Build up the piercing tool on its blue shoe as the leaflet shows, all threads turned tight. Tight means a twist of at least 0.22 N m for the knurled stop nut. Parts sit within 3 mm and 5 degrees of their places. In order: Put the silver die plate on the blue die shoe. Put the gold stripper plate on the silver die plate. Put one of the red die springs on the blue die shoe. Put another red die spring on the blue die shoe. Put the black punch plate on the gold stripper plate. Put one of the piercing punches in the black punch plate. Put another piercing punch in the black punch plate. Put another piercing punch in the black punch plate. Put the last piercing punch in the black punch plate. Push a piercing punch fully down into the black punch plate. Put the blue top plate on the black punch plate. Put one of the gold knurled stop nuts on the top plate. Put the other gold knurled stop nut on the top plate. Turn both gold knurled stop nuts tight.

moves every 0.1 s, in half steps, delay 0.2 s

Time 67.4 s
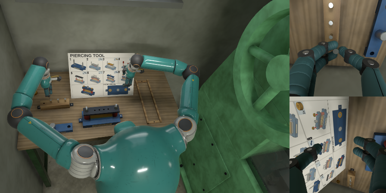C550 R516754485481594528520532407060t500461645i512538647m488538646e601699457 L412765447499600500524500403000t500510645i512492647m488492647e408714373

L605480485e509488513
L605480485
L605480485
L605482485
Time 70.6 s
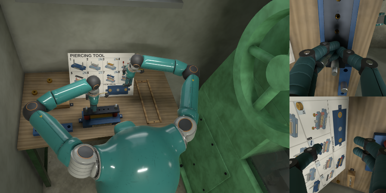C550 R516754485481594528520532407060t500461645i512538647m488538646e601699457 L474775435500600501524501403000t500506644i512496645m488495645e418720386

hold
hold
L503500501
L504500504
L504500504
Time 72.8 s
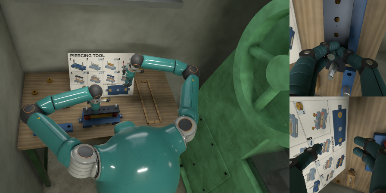C550 R516754485481594528520532407060t500461645i512538647m488538646e601699457 L476776434496598521523521405000t500506644i512496645m488496645e415721383

hold
L500500500497500499500
L500500500492500497500
L499500503487500497500
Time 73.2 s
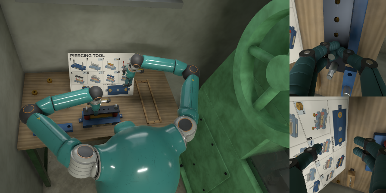C550 R516754485481594528520532407060t500461645i512538647m488538646e601699457 L476776434495597523523524406000t500506644i512496645m488496645e415721382

L500500504486500498500
L500500504485500496500
L499500503484500495500
L499500503485500496500
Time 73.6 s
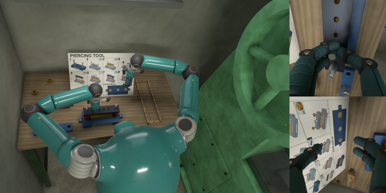C550 R516754485481594528520532407060t500461645i512538647m488538646e601699457 L476776434496599516523516404000t500506644i512496645m488496645e416721384

L501500502487500497500
L501500502490500498500
L499500503493500499500
hold
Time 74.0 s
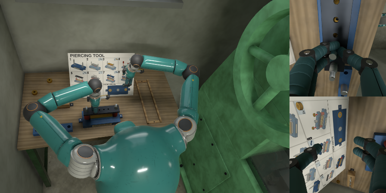C550 R516754485481594528520532407060t500461645i512538647m488538646e601699457 L476776434499600504524504403000t500506644i512496645m488496645e418721386

hold
hold
Lt500503500i500497500m500497500
L498500501t500509501i500490501m500490501
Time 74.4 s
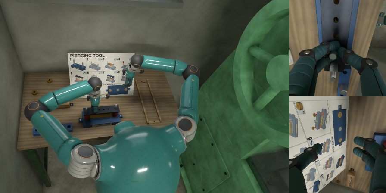C550 R516754485481594528520532407060t500461645i512538647m488538646e601699457 L476776434500600501524501403000t500506644i512496645m488496645e419721387

Lt500514501i500486501m500486501
Lt500512501i500487501m500488501
Lt500509501
Lt500506501
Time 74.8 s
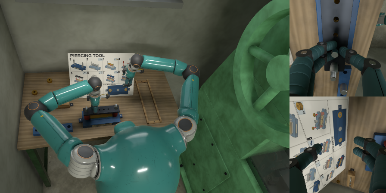C550 R516754485481594528520532407060t500461645i512538647m488538646e601699457 L476776435500600501524501403008t500513645i512488646m488488646e419721387

Lt500502500i500499500m500498500
hold
Lt500499500
hold
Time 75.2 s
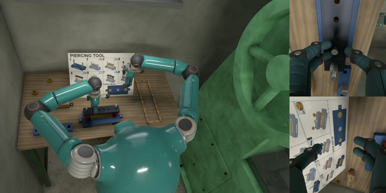C550 R516754485481594528520532407060t500461645i512538647m488538646e601699457 L476776435499600501524501403024t500521645i512481646m488481646e419721387

Lm500499500
Lm500499501
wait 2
L500498500t500495500i500505500m500505500
L498496501
Lt500495500m500506500
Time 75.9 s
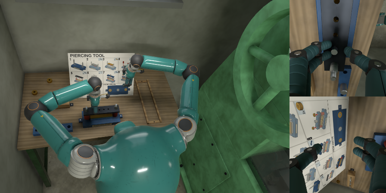C550 R516754485481594528520532407060t500461645i512538647m488538646e601699457 L476776435499600501524501403023t500521646i512481646m488480647e419721387

Lt500495500i500505500m500506500
Lt500495500i500505500m500505500
Lt500495500i500505500m500506500
Lt500495500i500505500m500506500
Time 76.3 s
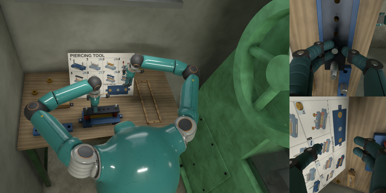C550 R516754485481594528520532407060t500461645i512538647m488538646e601699457 L476776435499600501524501403012t500515646i512486646m488486647e419721387

Lt500495500i500505500m500506500
Lt500499500i500505500m500501499
Lt500498499i500502499m500503499
Lt500495498i500503498m500505498
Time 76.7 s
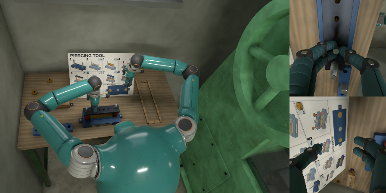C550 R516754485481594528520532407060t500461645i512538647m488538646e601699457 L476776435499600501524501403002t500510646i512490647m488492648e419721387

L500500500i500503498
hold
L500494500
L501490502498500501500
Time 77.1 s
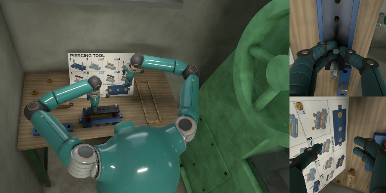C550 R516754485481594528520532407060t500461645i512538647m488538646e601699457 L476776435499600501524501403001t500510646i512491647m488493647e419721387

L501494502496500502500
L503500501495500503500i500504498
L503504501
L501506502498500501500
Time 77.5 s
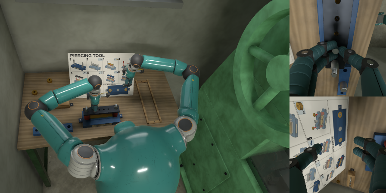C550 R516754485481594528520532407060t500461645i512538647m488538646e601699457 L476775435499600500524500403000t500509646i512490647m488494647e419720387

L498508501
L500510500
hold
hold
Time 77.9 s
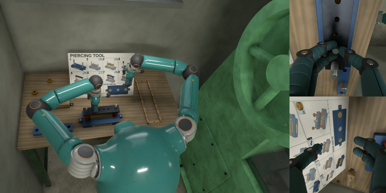C550 R516754485481594528520532407060t500461645i512538647m488538646e601699457 L476776435498600498524498403000t500509646i512491647m488494647e420721388

hold
L500502500t500497498i500503499m500501499
Lt500503499i500497500m500495500
L500500500t500509500i500492501m500488501
Lt500511501i500490501m500486501
Lt500509501i500490501m500486501
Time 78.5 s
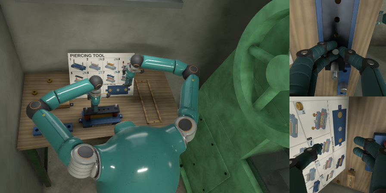C550 R516754485481594528520532407060t500461645i512538647m488538646e601699457 L476776435498600498524498403000t500510645i512491646m488495646e420721388

Li500492500m500493500
Li500494500m500498500
Li500496500
L500498500i500499500
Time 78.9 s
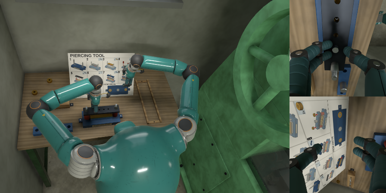C550 R516754485481594528520532407060t500461645i512538647m488538646e601699457 L476776435498600498524498403023t500520646i512481647m488480647e420721388

L500482500i500501500
L498462501i500502500e497472499
L490436503i500502500
L475426504
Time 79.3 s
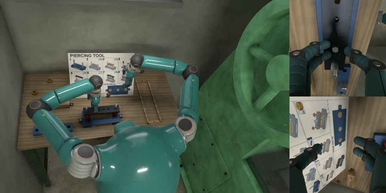C550 R516754485481594528520532407060t500461645i512538647m488538646e601699457 L476775435498600498524498403024t500521646i512478647m488480647e420720389

L444442513501500497500i500501500
L413474519
L399506522
R498500501 L400526524502500499500
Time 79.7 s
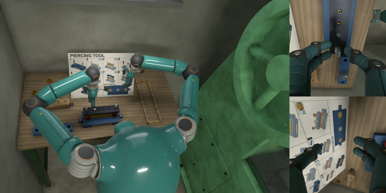C550 R516754485481594528520532407060t500461645i512538647m488538646e601699457 L470761437499600498524499403023t500521646i512480647m488481647e418712386

L401534525
L398536524
L400538524
L400538524503500501500
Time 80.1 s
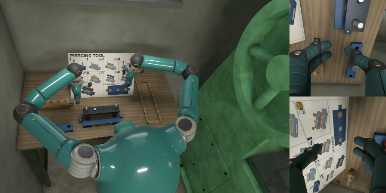C550 R516754486481594528520532407060t500461645i512538647m488538646e601699457 L448765441500600499524499403023t500521646i512480646m488481647e412715378

L400536524e493508490
L402536523e498508496
L403538522e503514505
L412542520502500499500e507518510
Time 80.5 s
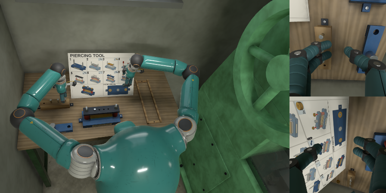C550 R516754485481594528520532407060t500461645i512538647m488538646e601699457 L426773446500600499524499403023t500521646i512480646m488481647e409718374

L442546514
L471546508
L492542502501500502500
L500530500
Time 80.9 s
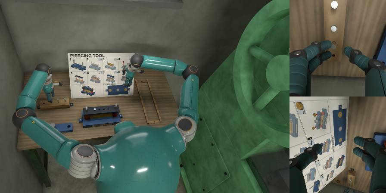C550 R516754486481594528520532407060t500461645i512538647m488538646e601699457 L408782450501600499524499403023t500521646i512480646m488481647e411721376

L500518500
hold
hold
L503498501
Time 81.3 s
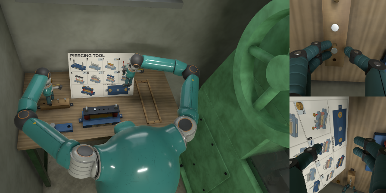C550 R516754485481594528520532407060t500461645i512538647m488538646e601699457 L407789451500600500524500403023t500521646i512480646m488481647e411725377

Lt500495500i500504500m500505500
L501498502t500494500i500505500
L502496504t500494500i500505500m500505500
Lt500494500i500505500m500506500
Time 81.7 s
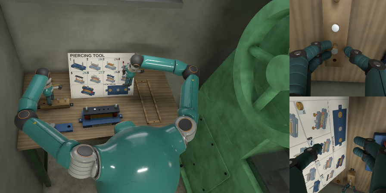C550 R516754485481594528520532407060t500461645i512538647m488538646e601699457 L407789451500600500524500403022t500520646i512481647m488481647e411725377

Lt500494500i500505500m500505500
Lt500494500i500505500m500506500
Lt500494500i500505500m500506500
Lt500497500i500505500m500506500
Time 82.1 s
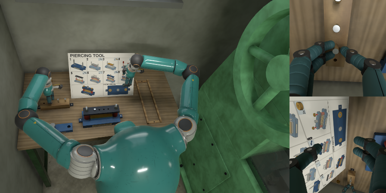C550 R516754486481594528520532407060t500461645i512538647m488538646e601699457 L407788451500600500524500403008t500512646i512487647m488488647e412725377

Lt500497499i500501500m500502499
Lt500494497i500503498m500503498
hold
Lt500493497i500505498m500505498
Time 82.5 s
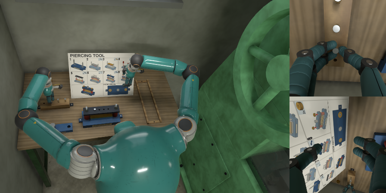C550 R516754485481594528520532407060t500461645i512538647m488538646e601699457 L407788451500600500524500403002t500509647i512490647m488491648e412725377

hold
L500498500
L500484500
L500470500
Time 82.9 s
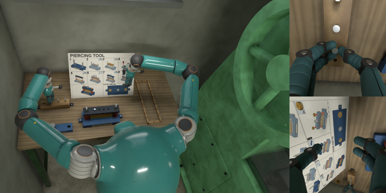C550 R516754485481594528520532407060t500461645i512538647m488538646e601699457 L407789451500600500524500403000t500508646i512490647m488492647e412725377

L500460500
L501458497
L504448498
L514440497
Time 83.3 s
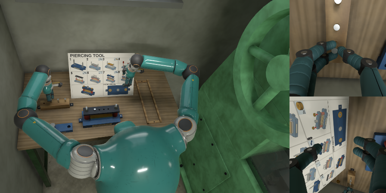C550 R516754485481594528520532407060t500461645i512538647m488538646e601699457 L407783451500600500524500403000t500507646i512489647m488493646e411722377

L542436494
L569440490
L587458485e497476495
L599472484
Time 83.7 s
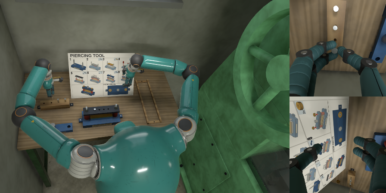C550 R516754486481594528520532407060t500461645i512538647m488538646e601699457 L412771451500600500524500403000t500507646i512489647m488493646e410717376

L601482483
L604480484
L604480484
L604480484
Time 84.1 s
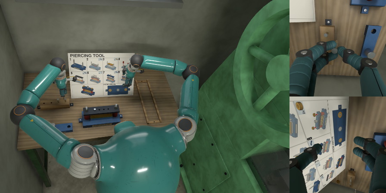C550 R516754485481594528520532407060t500461645i512538647m488538646e601700457 L432764447500600500524500403000t500507646i512489647m488493646e411713376

L604480484
L604482484e529486535
L604482484
L602482484
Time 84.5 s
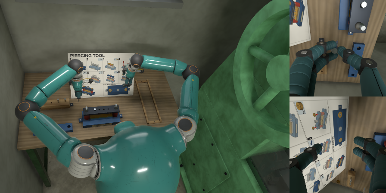C550 R516754485481594528520532407060t500461645i512538647m488538646e601699457 L454759444500600501524501403000t500507646i512489647m488493646e414712382

L591496485
L577512488
L544526494500500500500
L514530497
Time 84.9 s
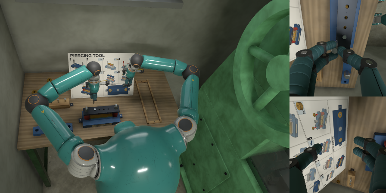C550 R516754485481594528520532407060t500461645i512538647m488538646e601699457 L476756440500600501524501403000t500507646i512489647m488493646e422710390

L500522500
L500508500
hold
hold
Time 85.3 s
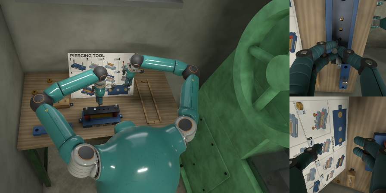C550 R516754485481594528520532407060t500461645i512538647m488538646e601699457 L482762440499600501524501403000t500507646i512489647m488493646e425713393

L501502493504500498500
L500504487507500496500
L500504482509500495500
L501506484509500495500
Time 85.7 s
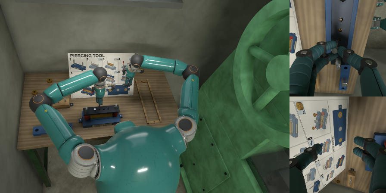C550 R516754486481594528520532407060t500461645i512538647m488538646e601699457 L482762439501600503524502403000t500507646i512489647m488493646e424713392

L500510491
L499514498
L501516502
L501518502
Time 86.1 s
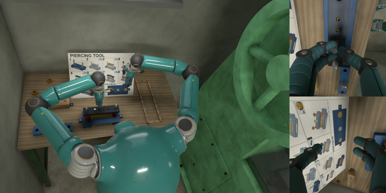C550 R516754485481594528520532407060t500461645i512538647m488538646e601699457 L482764436503600508524507403000t500507646i512489647m488493646e420715389

L500520500
L499524498
L500530500
L500532500
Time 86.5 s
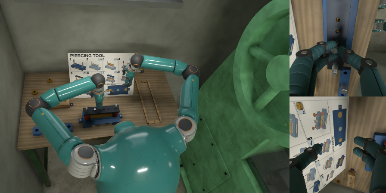C550 R516754485481594528520532407060t500461645i512538647m488538646e601699457 L482768436503600507524506403000t500507646i512489647m488493646e420717389

L500526500
L500520500
L500516500
L500514500
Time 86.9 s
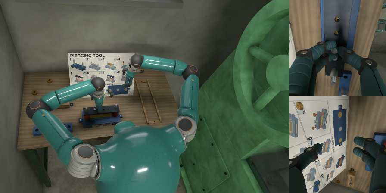C550 R516754486481594528520532407060t500461645i512538647m488538646e601699457 L482774436503600507524506403000t500507646i512489647m488493646e420720388

L500508500
hold
hold
Lt500497498i500504498m500502499
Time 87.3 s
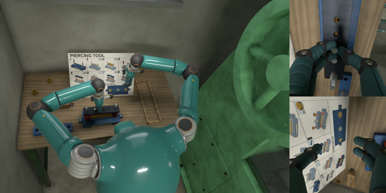C550 R516754485481594528520532407060t500461645i512538647m488538646e601699457 L482776436503600507524506403000t500507645i512489647m488493646e420722388

L500500500t500504500i500499499m500496500
Lt500511500i500493499m500490500
L500496500t500513501i500492500m500488501
L500480500t500513501i500492500m500487501
L495464503t500507500m500493500
L471460519t500502500i500498500m500497500
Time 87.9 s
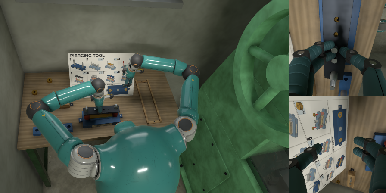C550 R516754485481594528520532407060t500461645i512538647m488538646e601699457 L482776436503600507524506403012t500515645i512484646m488486646e420722388

L446468534498498501500
L425492547496498500500m500501500e487486487
L413512553
L403522551498500501500
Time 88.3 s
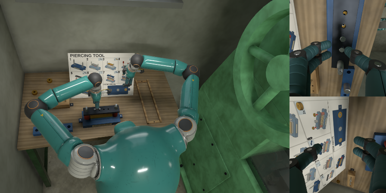C550 R516754485481594528520532407060t500461645i512538647m488538646e601699457 L476769440503600507525506403024t500521646i512480646m488480647e419718387

L401522543499500503500
L396524534497500504500
L394522525
L393522514498500501500
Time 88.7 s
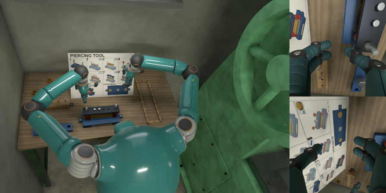C550 R516754486481594528520532407060t500461645i512538647m488538646e601699457 L456772450502600504525503403024t500521646i512480646m488481647e416718384

L393524505498500501500
L393524500499500503500
L402528498497500504500e491502487
L432536498
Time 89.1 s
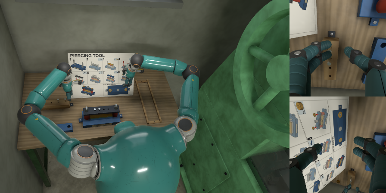C550 R516754486481594528520532407060t500461645i512538647m488538646e601699457 L433777454502600502525501403024t500521646i512480646m488481647e414720381

L466544499
L489542501
L498532501
L500518500
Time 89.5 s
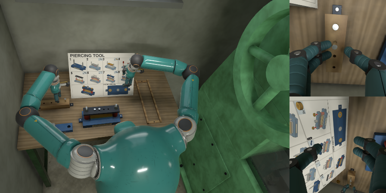C550 R516754485481594528520532407060t500461645i512538647m488538646e601699457 L417785453501600500525500403024t500521646i512480646m488481647e412723379

hold
hold
hold
L503498501t500494500i500505500m500505500
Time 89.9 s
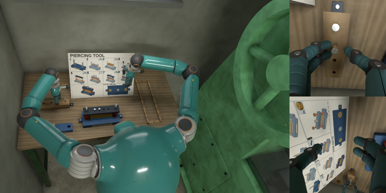C550 R516754485481594528520532407060t500461645i512538647m488538646e601699457 L417789453500600500525500403024t500521646i512480646m488481647e413725379

L504494503498502501500
Lt500494500m500505500
Lt500494500i500505500m500505500
Lt500495500i500505500m500505500
Lt500494500m500505500
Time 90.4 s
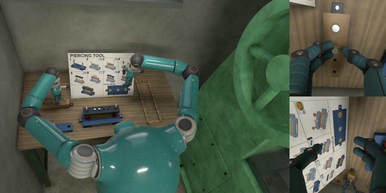C550 R516754486481594528520532407060t500461645i512538647m488538646e601699457 L417789453500600499524499403014t500515646i512484646m488485647e413724380

Lt500494500i500505500m500505500
Lt500494500i500505500m500505500
Lt500500499i500500499m500506500
Lt500497498i500502499m500503499
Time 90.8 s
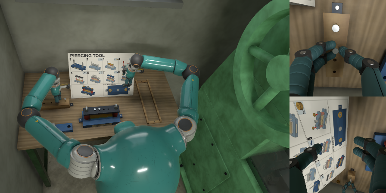C550 R516754485481594528520532407060t500461645i512538647m488538646e601699457 L417789453500600499524499403003t500509646i512489647m488490647e413725380

Lt500494497i500504498m500504498
Li500503499m500502498
L500498500t500495498
L500486500
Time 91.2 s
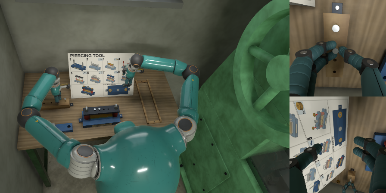C550 R516754485481594528520532407060t500461645i512538647m488538646e601699457 L417789453500600499524499403001t500509646i512490646m488492647e413725380

L500472500
L500462500
L500458500
L502450499
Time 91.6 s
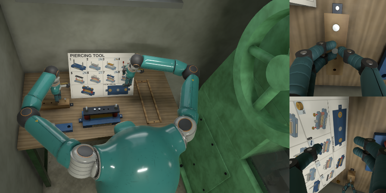C550 R516754485481594528520532407060t500461645i512538647m488538646e601699457 L417786454500600500524500403001t500508645i512489646m488491647e413723380

L510442497
L535438494
L562438489e499466498
L582452485
